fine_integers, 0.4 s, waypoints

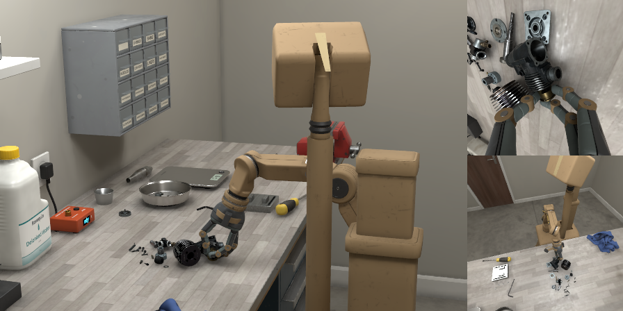R 70 414 26, -8 38 -92, 10 -92 -38, 6, tips 0 -14 122, 10 15 123, -10 -2 121. Camera -1532 -119 728, 92 28 -27, 28 -96 -1
7040,41366,2599,-27452,-1650,804,599,0,-1364,12214,967,1507,12256,-967,-155,12107

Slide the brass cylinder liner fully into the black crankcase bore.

7009,41573,2694,-28361,-1370,1070,0,0,8,11613,967,-440,11393,-967,-372,12006
